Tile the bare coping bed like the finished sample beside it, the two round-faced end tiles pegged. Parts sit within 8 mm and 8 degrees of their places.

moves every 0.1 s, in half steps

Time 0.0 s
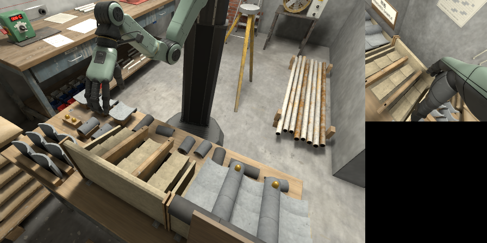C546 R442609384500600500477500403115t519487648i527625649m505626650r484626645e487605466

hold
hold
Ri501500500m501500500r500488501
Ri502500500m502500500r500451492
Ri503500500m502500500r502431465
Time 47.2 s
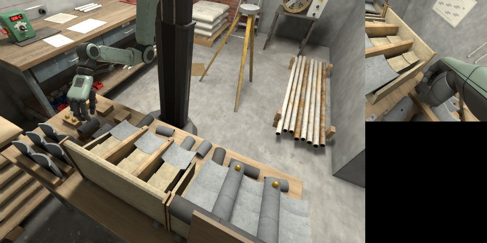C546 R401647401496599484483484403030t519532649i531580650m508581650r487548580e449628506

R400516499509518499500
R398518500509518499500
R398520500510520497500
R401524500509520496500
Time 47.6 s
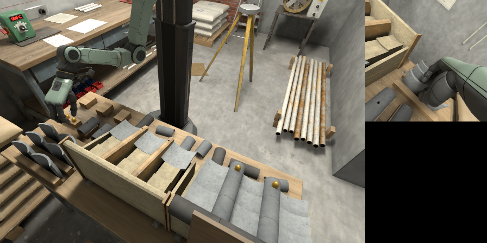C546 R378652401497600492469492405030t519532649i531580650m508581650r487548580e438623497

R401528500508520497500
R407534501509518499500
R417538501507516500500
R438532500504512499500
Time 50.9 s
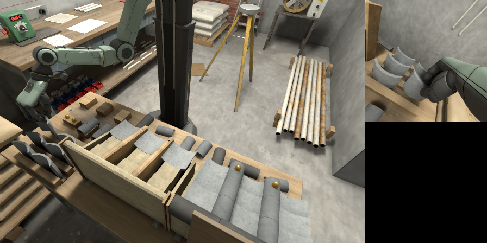C546 R352653402497600496453495412003t519544648i531566650m508567650r487550570e426617491

R530404528478502514500
R552424527479504515500
R575452515479504515500r500501499
R593478499479504515500
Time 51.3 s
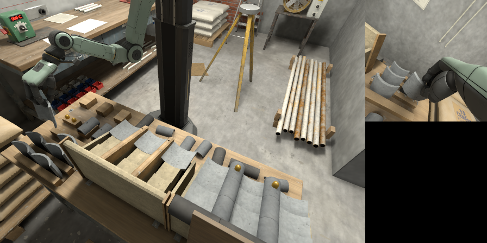C546 R363634406484596478452473417003t519544648i531566650m508567650r487551568e438624501

R604496486479504515500
R606504479479502515500
R604506476478500514500
R604506476475498513500
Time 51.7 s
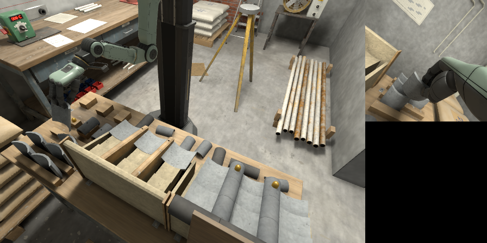C546 R385633402473589463455454424003t519544648i531566650m508567650r487551567e455630514

R605506478475496513500
R601504479477496512500
R595504480477494509500
R587504484477494509500
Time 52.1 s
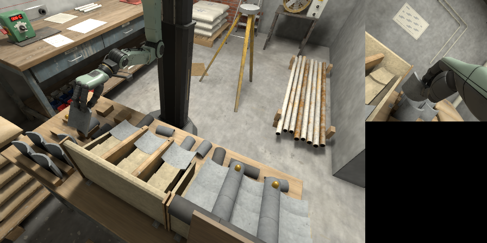C546 R407634396466578447462437432003t519544648i531566650m508567650r487551567e464630527

R572504487480496507500
R563502488485496506500
R559500489485496506500
R557500490485496506500
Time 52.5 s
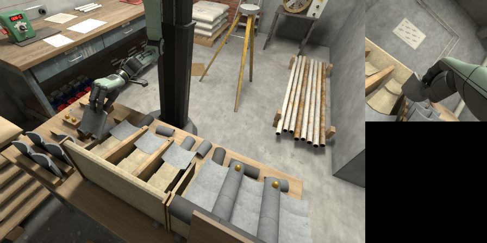C546 R422634393463568437467427440003t519544648i531566650m508567650r487551567e464630534

R556500492486496505500
R556502492486498505500
R553500491486498505500
R546500491489498505500
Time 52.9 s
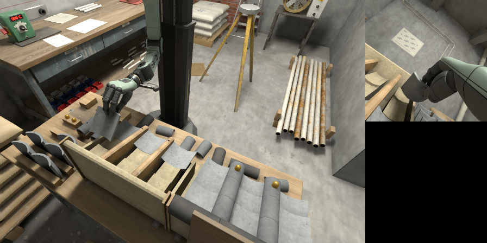C546 R435634391462560429472420448003t519544648i531566650m508567650r487551567e463630535

R535498494491500504500
R519498496
hold
R498500501500498500500
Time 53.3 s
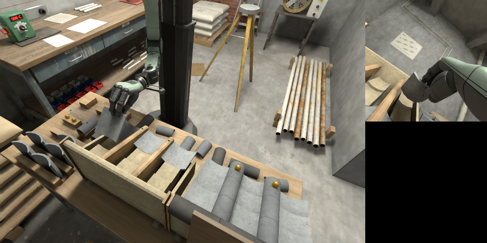C546 R440634390460556427473417451003t519544648i531566650m508567650r487551567e462630534

hold
hold
R498508497
R495522494
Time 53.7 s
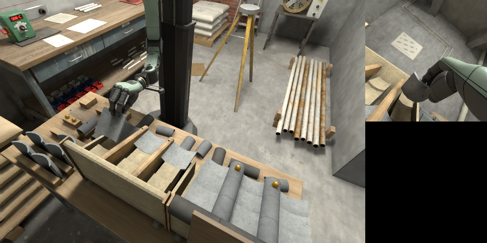C546 R439635390461556427474417451003t519544648i531566650m508567650r487551567e463630534

R493538490
R492548489498502501500
R495552494497502502500
R500554500494500505500
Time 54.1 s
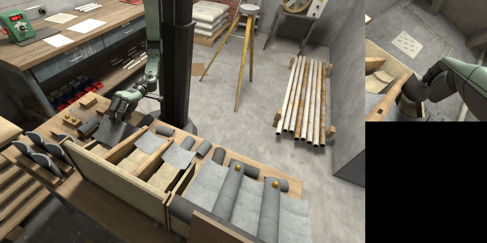C546 R438645387460555427474416452003t519544648i531566650m508567650r487551567e463630532

R504554505491500504500
R504550505489500505500
R502540503491498504500
R500528500495498504500
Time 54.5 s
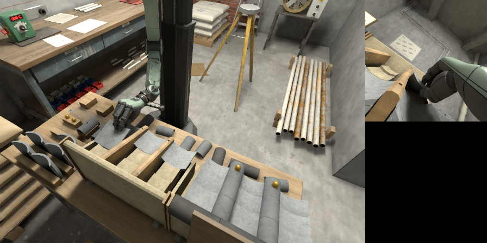C546 R439655389458547422478412458004t519542649i530565649m508566649r487551567e463630530

R498514497
hold
hold
R496508495508502494500t502517494i499494498m499494497
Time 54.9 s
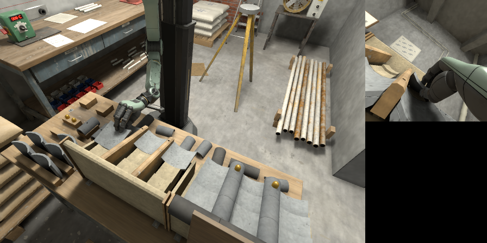C546 R439656389458546422479411459004t519542649i530565649m508565649r487551567e463630529

R495510494516502491500t501506498i500498499m500498499
R494506492519500489500t500501500i500501500m500500501
R493502490521500487500t500502499m500501500
R493498488521500487500t500503499i500502500
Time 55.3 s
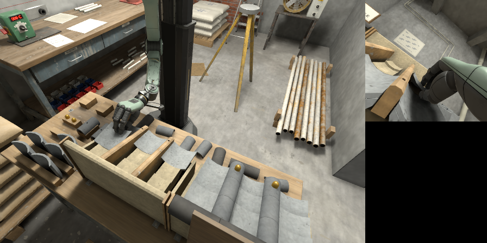C546 R438658388461558428473418449012t519536650i530565649m509567649r487551567e463630530

R493494488519500489500t500504499i500502500m500500499
R493494488519500491500t501503499i500504500m500502500
R493496488519500491500t501501499i500509501m500507501r500499503
R495496489517500490500t501499498i500514501m499512500r500497507
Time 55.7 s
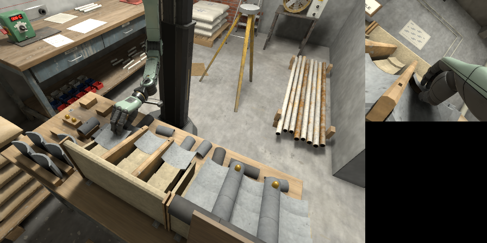C546 R437658386465570437467428439019t519533650i530570649m509572649r487551568e463630529

R497496492519500489500t501496498i500514501m499515500r500497508
R500498500522500486500t501493498r500499507
R504502505522500486500m500504501r500500505
R508504511522498489500t500496500
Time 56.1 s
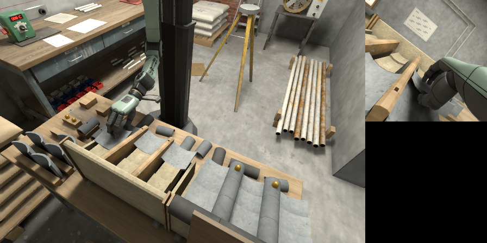C546 R437659387472581449461442429040t520526647i530584650m508586650r487548578e463630526

R511506515519498491500r500500502
R507506510t500500501
R501504502503500498500t500503501
R495502494
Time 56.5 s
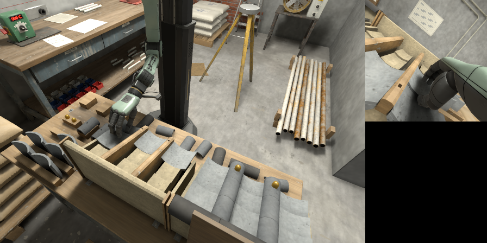C546 R439660389476587456459450424041t520525648i530584650m508585650r487548580e463630525

R492498489
Rt500503500
hold
Rt499504500
